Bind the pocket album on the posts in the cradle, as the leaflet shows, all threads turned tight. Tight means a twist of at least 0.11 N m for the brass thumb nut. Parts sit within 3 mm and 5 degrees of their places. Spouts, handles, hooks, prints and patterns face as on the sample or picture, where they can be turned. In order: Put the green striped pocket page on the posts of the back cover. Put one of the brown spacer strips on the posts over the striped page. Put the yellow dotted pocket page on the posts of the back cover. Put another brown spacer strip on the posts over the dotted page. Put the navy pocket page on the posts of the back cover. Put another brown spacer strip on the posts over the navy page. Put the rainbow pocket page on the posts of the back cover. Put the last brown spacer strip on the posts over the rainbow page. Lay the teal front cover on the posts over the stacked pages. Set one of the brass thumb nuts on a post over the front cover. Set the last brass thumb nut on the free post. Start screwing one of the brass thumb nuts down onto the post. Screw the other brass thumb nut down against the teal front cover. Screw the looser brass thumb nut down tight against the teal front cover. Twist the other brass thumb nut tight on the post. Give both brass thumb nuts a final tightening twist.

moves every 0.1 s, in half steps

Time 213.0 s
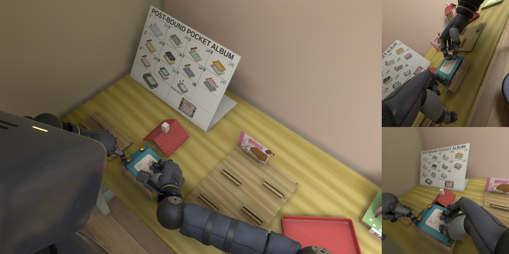C553 R474700364442571539555499584009t515535624i523558626m507560626r490540566l479539560e560659288 L441702374504600501403504474049t515498624i518411626m506456574r490460566l478461559e343639342

L524498515i501476494
Rm499500501 L529500511i499474494
L532500506i500471493
Li500467493
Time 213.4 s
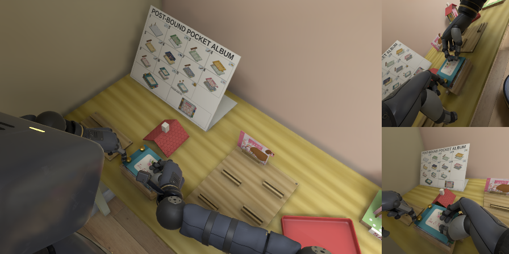C553 R474700364442571540555499584009t515535624i523558626m506560626r490540566l479539560e560659288 L444701375504600501403504474044t515498624i518420626m506456574r490460566l478461559e345642343

Li499463491
Rm500499500 Li498461490
Li498459488
Li497458488
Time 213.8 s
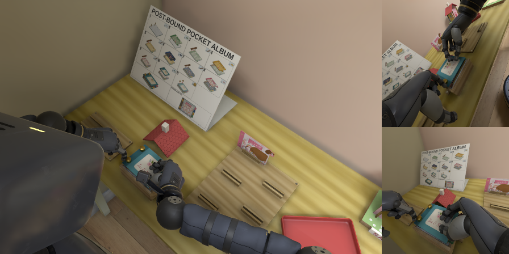C553 R474700364442571540555499584009t515535624i523558626m506559626r490540566l479539560e560659288 L444702375504600501403504474045t515498624i516419626m506456574r490460566l478461559e345642343

L522502503
L520502491i501486495
L509498488i501520507
R499508498 L499500485i501527509
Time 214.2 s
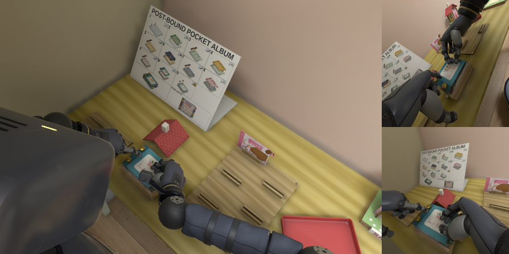C553 R475701364441571540555499583008t515535624i523558626m506558625r490540566l479539560e560659288 L447702374505600501403505474058t515498624i514392621m506456574r490460566l478461559e347645343

L495502487i501522507
L494500489i500511503
L490500491i500506501
Rm499502501 L485502495i500508501
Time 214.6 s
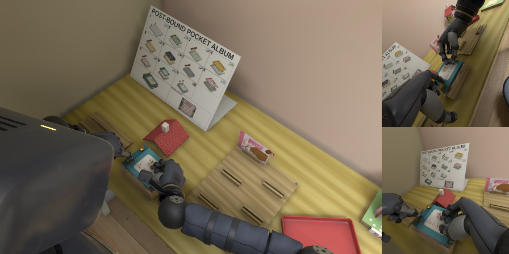C553 R475701364441571539555499584007t515535624i523558626m506557625r490540566l479539560e560659288 L446702371505600501403505474053t515498624i515402624m506456574r490460566l478461559e345643342

L482502502i500509501
R501508497 L483500511i500511502
Rm500502501 L485500516i499512502
L490504520i498513501
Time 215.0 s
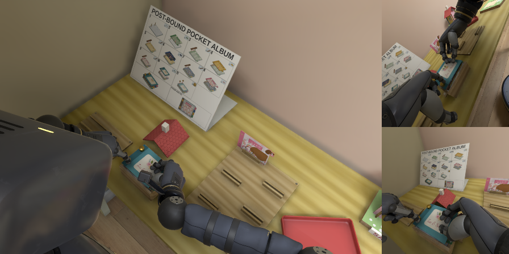C553 R475700364441571539555499584008t515535624i523558626m506558625r490540566l479539560e560659288 L444701372506600501403506475052t515498624i519405625m506456574r490460566l478461559e343639342

L496506525i496512501
L499506528i494512500
L503506526i493511500
L506508523i492510500
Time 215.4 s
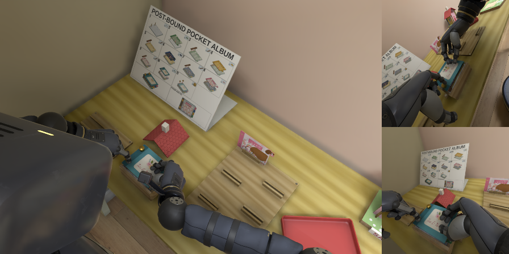C553 R475700363441571540555499584008t515535624i523558626m506559626r490540566l479539560e560659288 L446700373506600500403506477049t515498624i520411626m506456574r490460566l478461559e345641343

L507510519i492508500
L503512509i493507500
L501512497
L500510487i498505500
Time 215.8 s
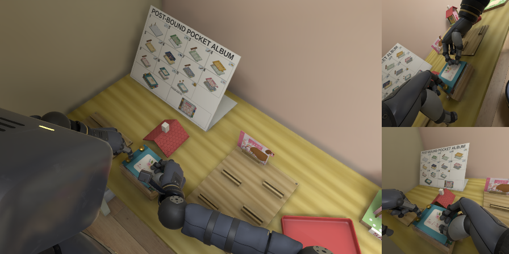C553 R475701364441571539555499584008t515535624i523558626m506557625r490540566l479539560e560659288 L447700374506600502403506475048t515498624i512412625m506456574r490460566l478461559e346644343

L495510485i500504500
L490510484i500503500
Rm500503502 L484510486i501504501
L482510492i502506501
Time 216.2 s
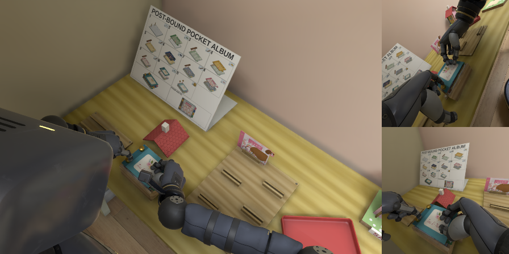C553 R475701364441571539555499584008t515535624i523558626m506557625r490540566l479539560e560659288 L446701372506600502404506474051t515498624i511406625m506456574r490460566l478461559e345643342

L480508499
L481508507i503510502
Rm500503502 L484508514i502512502
L487508517i501514502
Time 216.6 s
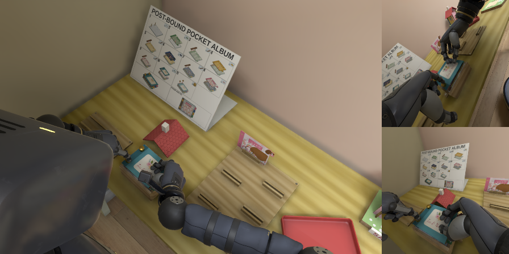C553 R475701364441571539555499584008t515535624i523558626m506558625r490540566l479539560e560659288 L444700372506600501403507475053t515498624i516403625m506456574r490460566l478461559e343639342

Rm500503502 L492510520i500515501
L497510520i498516501
Rm500503501 L501510521i498516501
L505514513i497514500
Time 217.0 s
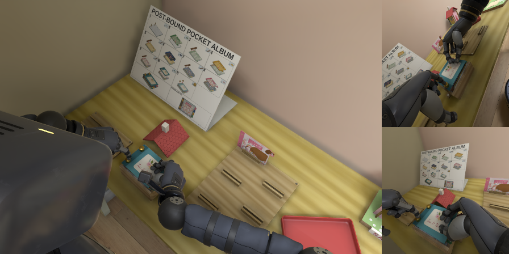C553 R475700363441571539555499584008t515535624i523558626m506558625r490540566l479539560e560659288 L445700375507600502403507475050t515498624i517409626m506456574r490460566l478461559e345641343

L508514505i497512500
L506514498
L504514494i498506500
L506512498i500503501
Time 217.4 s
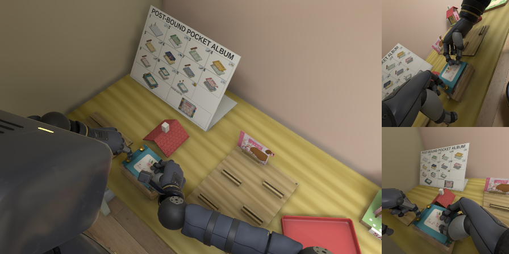C553 R475701364441571539555499584008t515535624i523558626m506558625r490540566l479539560e560659288 L448700374507600502404507474046t515498624i513417625m506456574r490460566l478461559e346644343

Rm499503502 L507508502t500498499i501498500
L507500502t501492493i502493500
L509492501497498503500t501487484
L510488505499494503500t501489484i501495500
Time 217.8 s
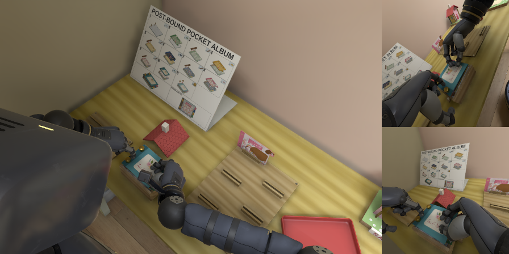C553 R475701364441571539555499584008t515535624i523558626m506558625r490540566l479539560e560659288 L449699374505600501404505474040t516489618i515412625m506456574r490460566l478461559e348646344

Rm500504503 L508492505499490503500t500490489
L510496505499488503500t501490496
Rm500505503 L510498505499488503500t500493499
L510500505499488503500t501494499e514528493
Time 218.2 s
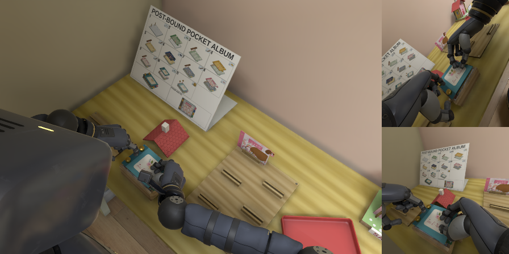C553 R475700364441571539555499584008t515535624i523558626m506558625r490540566l479539560e561659288 L451698375503600501406503466029t517477607i515410625m506456574r490460566l478461559e351649344

L510502505499486503500t500500499i500501500e514526493
Rm501505502 L508502504499486503500t501496498i501512500m500500499r500500499l501500499e513522495
L508500505501488502500t500503500i500502496m499500500r500500501l501500500
L510500505501488502500t500502500i501509482
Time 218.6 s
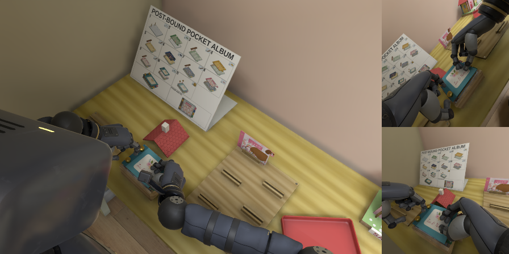C553 R475701364441571539555499584008t515535624i523558626m507558625r490540566l479539560e561659288 L453698376501600500410501456024t517476606i515417623m506456574r490460566l479461559e354654343

Rm500505502 L510500505499486503500m500500501r500500501
L508502504498488501500i501507487
L505504502498490501500i501509496
Rm500506503 L505508502t500499500i501507499
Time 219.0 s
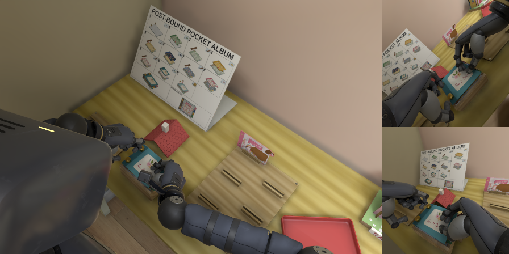C553 R475701364441571539555499584008t515535624i523558626m507558625r490540566l479539560e561659288 L455698377501600499414500449022t517478606i516425608m506456574r490460566l479461559e357658342

L505510502501496502500t499504500
L503514501t499501500i500502500
L500516500t500492498i501510497m500500497r500500498l500500498
L498514501t500498500i500503500m500501500r500500499l500500501
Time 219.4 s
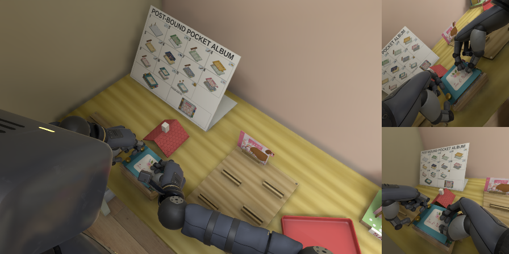C553 R475701364441571539555499584008t515535624i523558626m506558625r490540566l479539560e561659288 L455701377500600500415499447014t516475605i518435606m506456573r490460565l479461559e358660341

L501508502t501496501i500501501m500500501l500500501
L501504502t501496500i500503500m500500501l501500500
Rm499506503 Lt502488496i502512495m500500497r500500497l500500497
Lt500499499i500501499m500500499r500500501l500500499
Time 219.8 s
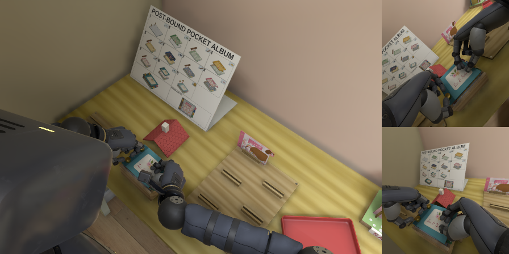C553 R475701364441571539555499584008t515535624i523558626m506558625r490540566l479539560e561659288 L455702377500600500415500447003t517468604i519441604m506457572r490460564l479461558e358660341

Lt500504501i499494502m500500501l500500501
Lr500500502
hold
Rm500506503 L501502502
hold
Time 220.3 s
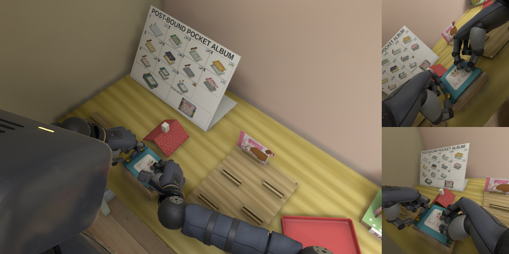C553 R475700364441571539555499584008t515535624i523558626m506558625r490540566l479539560e561659288 L455702377500600500415500447014t517474606i517432608m506457574r490460566l479461560e358660341

Rm501506503
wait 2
Lt500499500i500501500
L499506503t500498499i500502499
L499512503t500494498i501506498m500500498r500500498l500500498
L500516500t500498499i500502499m500500499r500500499l501500500
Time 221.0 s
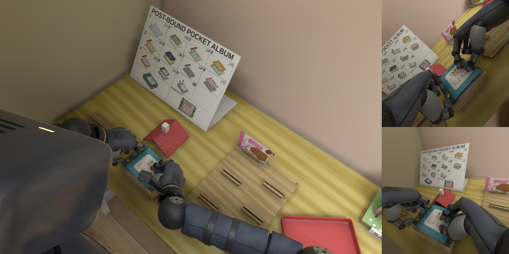C553 R475701364441571539555499584008t515535624i523558626m507558625r490540566l479539560e561659288 L455703377500600500415500447012t517473606i517434607m506457574r490460566l479461560e358660341

Rm500506504 L500514500t501494499i501506498m500500498r500500498l500500498
L500510500t500502501i499498501m500500501r500500501l500500501
hold
Rm500506503 Lt500504502
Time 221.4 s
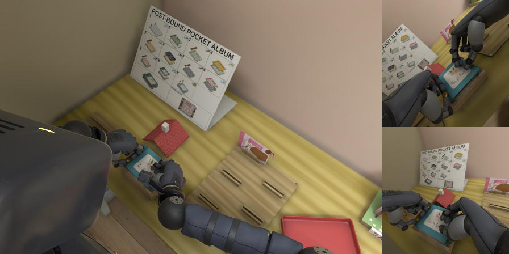C553 R475700364441571539555499583008t515535624i523558626m506558626r490540566l479539560e561659288 L455705377500600500415500447009t517470605i518436607m506457573r490460565l478461559e358661340

Lt500498501i500504501r500500501
Lt500496501
Lt500495500
L499502503t500496500i501505500
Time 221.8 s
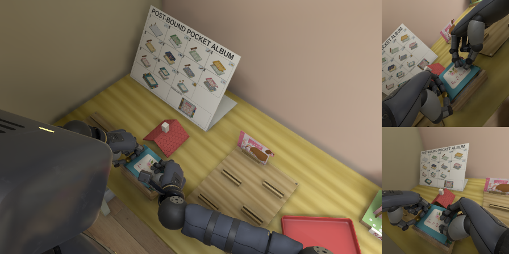C553 R475700364441571539555499583008t515535624i523558626m506558626r490540566l479539560e561659288 L455705377500600500415500447006t517469607i518439608m506457574r490460566l478461559e358661340

Lt500502500i501505500
Lt501499498i501504498
Rm500507502 Lt501489494i502511493m500500498r500500497l501500498
Lt502480489i503517488m500500497
